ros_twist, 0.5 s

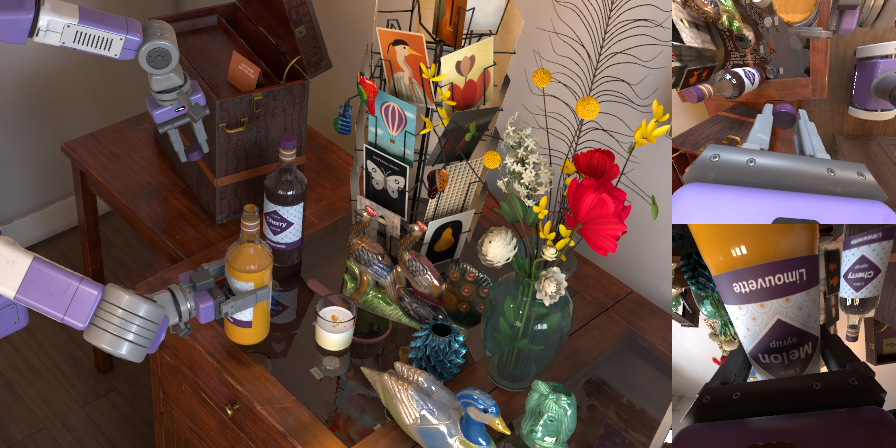R 515 -325 165, 98 -18 3, 19 98 -1, 86. L 516 -147 351, 23 -9 -97, -93 28 -24, 32. Camera -351 -1406 1450, 54 55 -64, 75 -66 7

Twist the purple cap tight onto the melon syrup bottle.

right_twist: {linear: {x: -0.017, y: 0.198, z: -0.009}, angular: {x: 0.01, y: 0.02, z: 0.90}}
right_gripper: {position: 0.079}
left_twist: {linear: {x: -0.029, y: 0.024, z: 0.016}, angular: {x: -0.16, y: 0.38, z: 0.89}}
left_gripper: {position: 0.024}
